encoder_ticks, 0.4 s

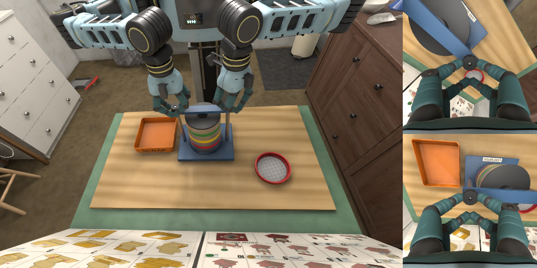R joints 94 29 -84 92 -86 98 150, 486 -89 1020, 0 0 -100, -7 100 0, 20, tips 19 -18 130, 19 19 131, -19 6 126, -19 -6 126. L joints 92 28 -80 92 -88 100 -161, 482 80 1021, 0 0 -100, -70 72 0, 21, tips 19 18 130, 19 -19 131, -19 -6 126, -19 6 126. Torso joints 689. Base. Camera 853 37 1404, -58 -9 -81, -3 100 -9
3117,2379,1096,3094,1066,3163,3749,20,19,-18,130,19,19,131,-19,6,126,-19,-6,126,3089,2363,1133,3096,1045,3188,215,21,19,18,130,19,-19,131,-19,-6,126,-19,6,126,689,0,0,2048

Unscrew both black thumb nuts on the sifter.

3112,2365,1105,3102,1059,3167,3339,4,19,8,117,19,-20,108,-19,-17,111,-19,17,111,3089,2386,1136,3137,1052,3189,659,6,19,6,127,19,1,123,-19,0,124,-19,0,124,689,0,0,2048
